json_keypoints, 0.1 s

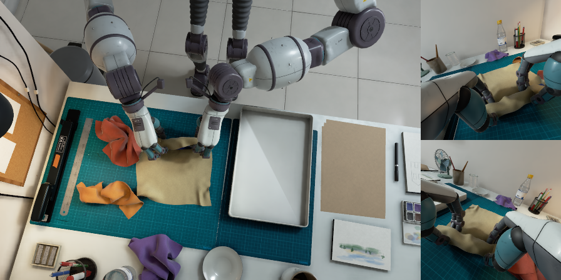R 652 -116 30, -2 29 -96, 99 15 2, 27, tips 21 35 153, 30 81 155, 6 85 154. L 631 4 31, 6 -28 -96, -99 -16 -2, 23, tips 22 -37 153, 30 -78 153, 5 -82 154. Base. Camera 924 79 1038, -29 -3 -96, -14 99 1
{"right": {"points": [654.4, -150.0, 145.4, 628.6, -119.0, 30.0, 674.9, -112.1, 31.0], "thumb": [21.5, 35.4, 153.3], "index": [29.7, 80.5, 155.4], "middle": [6.2, 84.7, 154.1]}, "left": {"points": [623.7, 38.3, 146.1, 610.0, 1.1, 30.8, 652.4, 7.8, 31.6], "thumb": [22.0, -36.6, 152.6], "index": [29.8, -78.0, 153.5], "middle": [5.4, -81.7, 154.3]}, "base": [0.0, 0.0, 0.000]}

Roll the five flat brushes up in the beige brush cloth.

{"right": {"points": [670.5, -147.4, 145.9, 638.2, -117.3, 33.2, 669.1, -112.7, 30.0], "thumb": [21.9, 44.6, 151.5], "index": [29.5, 70.9, 153.0], "middle": [6.1, 81.9, 153.7]}, "left": {"points": [639.4, 42.5, 146.9, 619.7, 4.5, 34.0, 646.2, 8.7, 31.2], "thumb": [22.1, -42.2, 151.5], "index": [29.7, -75.3, 152.8], "middle": [5.5, -78.4, 153.3]}, "base": [0.1, 0.2, 0.000]}
